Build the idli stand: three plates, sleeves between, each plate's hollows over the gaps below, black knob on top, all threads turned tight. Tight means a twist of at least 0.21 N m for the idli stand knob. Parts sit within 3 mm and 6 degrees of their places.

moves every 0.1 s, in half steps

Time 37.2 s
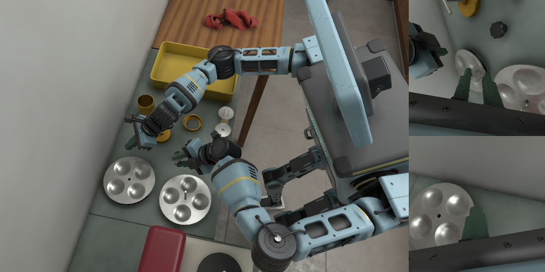C561 R448757379439577481471500596000e528717452 L491748366431571516558567453021e551692286

L540474462564432487500
L540480460566434486500
L536484457566434486500
L535488455564432487500
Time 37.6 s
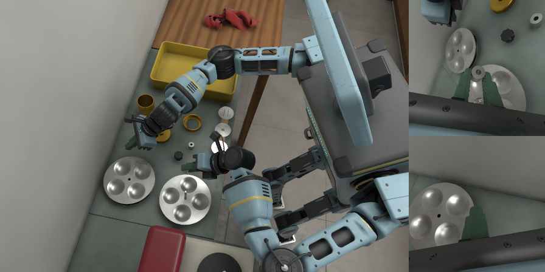C561 R448758379439577481471500596000e528716451 L500743357431571516572566521021e556701275

L533492454564432487500
L531496455564434487500e533544458
L529500451564434487500e536544461
L525504451563434489500e539548464
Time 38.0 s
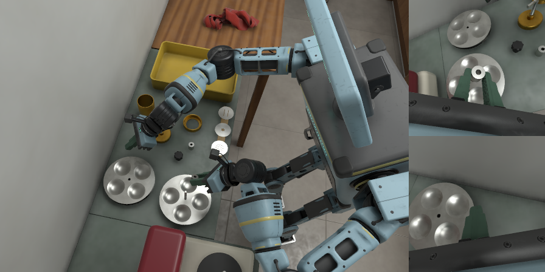C561 R448757379439577481471500596000e528717452 L506743347431571515551534579021e563712265

L521508450564432488500e543550467
L516512454560438488500
L510508472536462494500
L502504490512486497500
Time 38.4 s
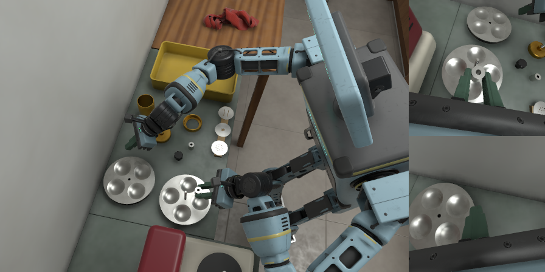C561 R448757379439577481471500596000e528717451 L509744339431571514520500598021e572721259

hold
hold
hold
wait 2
L500498500
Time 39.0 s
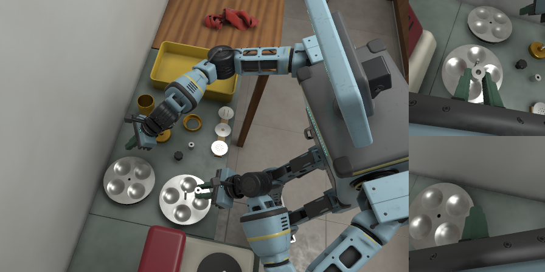C561 R448757379439577481471500596000e528717451 L509744339431571514519500598021e571721260

hold
hold
hold
L488502503
L474504504
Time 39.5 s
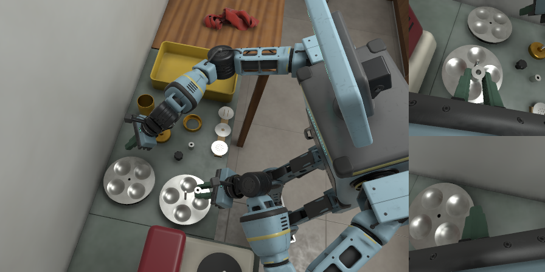C561 R448757379439577481471500596000e528717451 L508744339431571514520500598021e571721260

L466506506
L464506508
L468504507
L477504503
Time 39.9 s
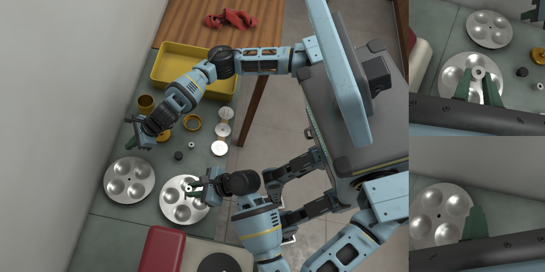C561 R448757379439577482471500596000e528717451 L501746340431571513519500598021e569721263

L488504503
L496508502
L500508500
L502508499
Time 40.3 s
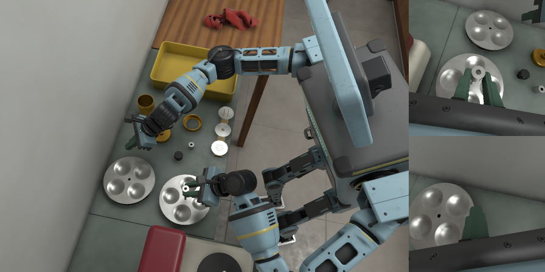C561 R448757379439577481471500596000e528717451 L499747341431571514520500598021e568722264

L500508500
L500508500
L500506500
hold
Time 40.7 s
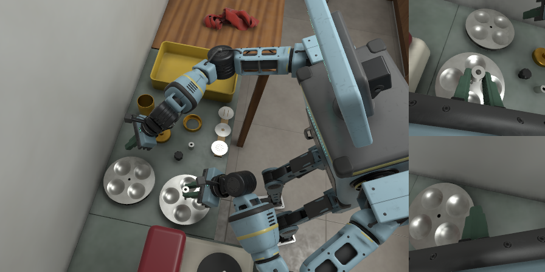C561 R448757379439577481471500596000e528717451 L499749341431571514520500598021e569723264

hold
hold
L500528500
L500556500e511522500
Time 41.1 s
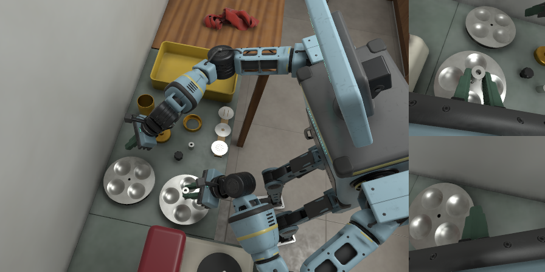C561 R448757379439577481471500596000e528716451 L499751341430570514520500598021e569724264

L499568498e514528498
L501590497e515536505
L496566500e510528504
L500530500500500500516
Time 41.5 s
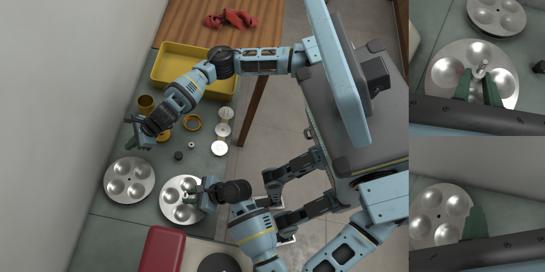C561 R447758379439577482471500596000e528717451 L499765341431571514520500598021e572730264

L500512500
L501502502
hold
hold
L500500500
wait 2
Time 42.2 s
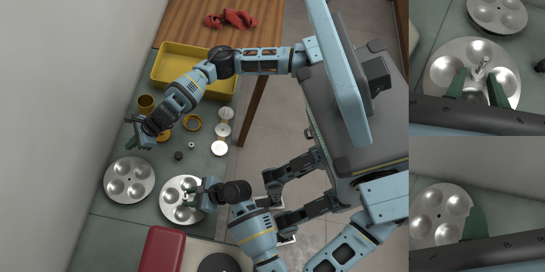C561 R448757379439577481471500596000e528717452 L499766341431571514520500598037e572731264

R496500502 L500464500
R493500503 L500426500
R493500503 L500410500
R493502503 L497416499500498500500e480454498
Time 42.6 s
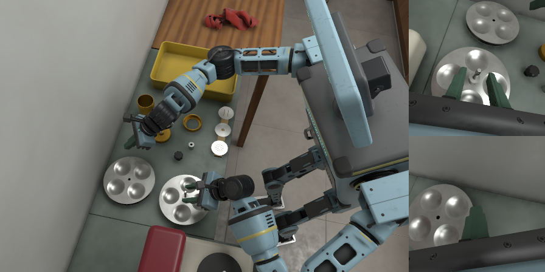C561 R447757380439577481471500596000e528717451 L499753341431571514520500598037e570725264

R490502502 L474428494501492497500
R490500502 L447446487501484497500
R491502504 L425484481500476496500
R493502503 L415516479500472496463
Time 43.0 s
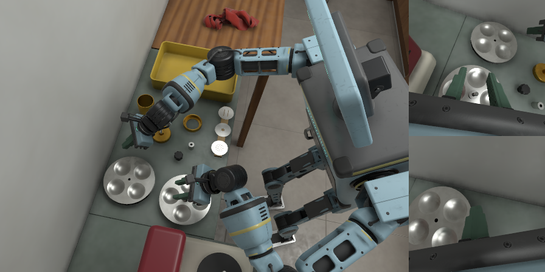C561 R445758380439577482471500596000e528716450 L489743338431572506509499600037e563718268

R493502503 L413534478500472496500
R492500501 L415540477500472496500
R492500501 L415544479500472496500
R492500501 L416548481500474496500
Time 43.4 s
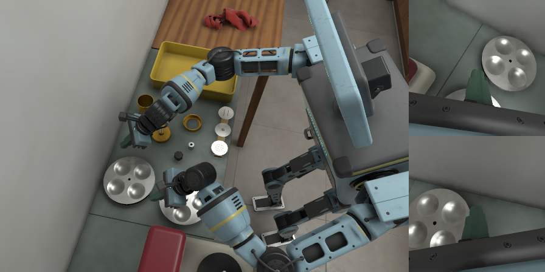C561 R443758381439577481471500596000e527716449 L472749334434575494490499599000e557720281

R491500504 L420548479500474496500
R493500503 L427546481499476498500
R496500502 L452530488500484500500
R498500501 L481514497500494500500
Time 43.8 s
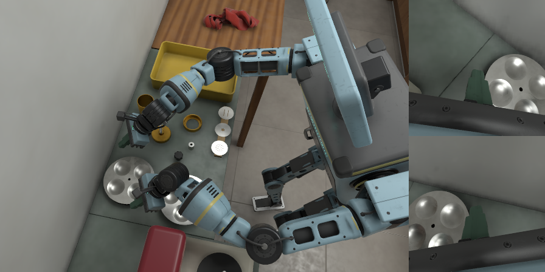C561 R441758381439577481471500596000e527716449 L455759331439577482471500596000e552719295

L497502499
hold
R500502500
R499520498 L499520503
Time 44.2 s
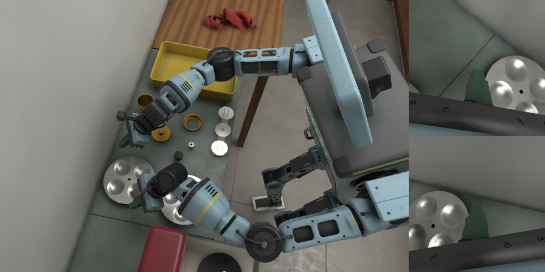C561 R441758381439577481471500596000e527716449 L455760330439577482471500596000e552719296

R500542494 L500542506
R501556491 L501554508e500510511
R502552488 L498550510498500501500e498500512
R504534488 L496532510e496498517
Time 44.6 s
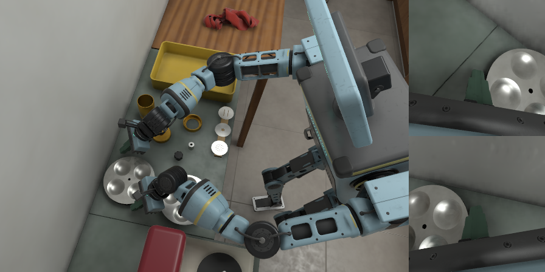C561 R441768379439577481471500596000e528720446 L455769332439577481471500596000e552721298

R504514488 L497514514
R505500485 L497500514
R506502484 L497500514
R504500488 L496500510
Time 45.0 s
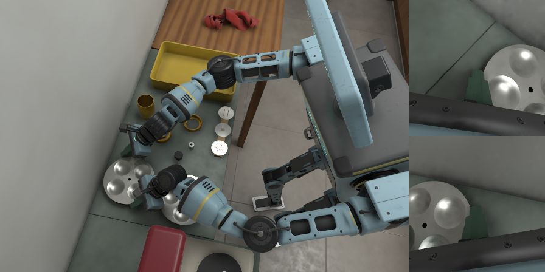C561 R442770377439577482472500596000e528721444 L454771334439577480470501595000e551721301

hold
R504500488498498501500 L498500512
hold
hold
